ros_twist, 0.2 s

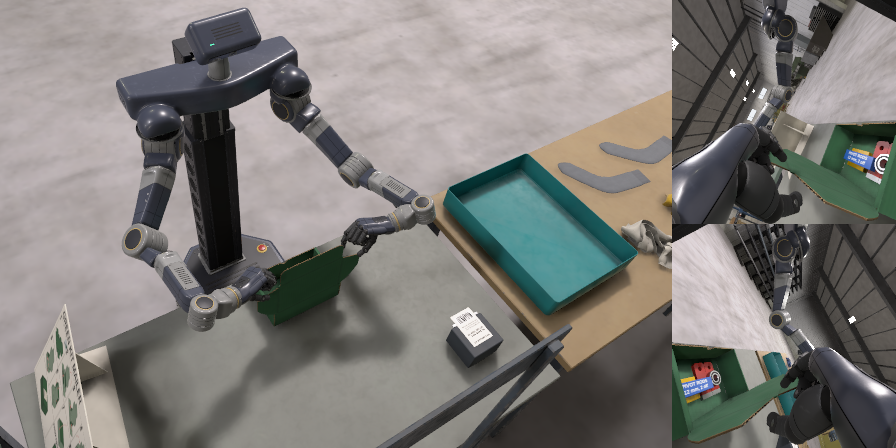R 567 -128 239, 14 63 -76, -55 69 47, 21, tips 15 22 125, 15 72 125, 6 43 74, -10 40 67, -22 39 59. L 568 148 241, 14 -64 -76, 53 70 -49, 27, tips 15 -18 124, 15 -76 126, 7 -44 74, -10 -40 66, -21 -39 60. Base. Camera 1281 -515 1528, -49 40 -77, 54 84 9

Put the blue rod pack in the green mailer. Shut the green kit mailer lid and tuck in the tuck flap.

right_twist: {linear: {x: 0.000, y: 0.000, z: 0.000}, angular: {x: 0.00, y: 0.00, z: 0.00}}
right_gripper: {position: 0.021}
right_thumb: {thumb_x: 0.000, thumb_y: 0.000, thumb_z: 0.000}
right_index: {index_x: 0.000, index_y: 0.000, index_z: 0.000}
right_middle: {middle_x: 0.000, middle_y: 0.000, middle_z: 0.000}
right_ring: {ring_x: 0.000, ring_y: 0.000, ring_z: 0.000}
right_little: {little_x: 0.000, little_y: 0.000, little_z: 0.000}
left_twist: {linear: {x: -0.002, y: -0.004, z: -0.007}, angular: {x: 0.02, y: 0.01, z: -0.01}}
left_gripper: {position: 0.027}
left_thumb: {thumb_x: 0.000, thumb_y: 0.000, thumb_z: 0.000}
left_index: {index_x: 0.000, index_y: 0.000, index_z: 0.000}
left_middle: {middle_x: 0.000, middle_y: 0.000, middle_z: 0.000}
left_ring: {ring_x: 0.000, ring_y: 0.000, ring_z: 0.000}
left_little: {little_x: 0.000, little_y: 0.000, little_z: 0.000}
cmd_vel: {linear: {x: 0.000, y: 0.000}, angular: {z: 0.00}}
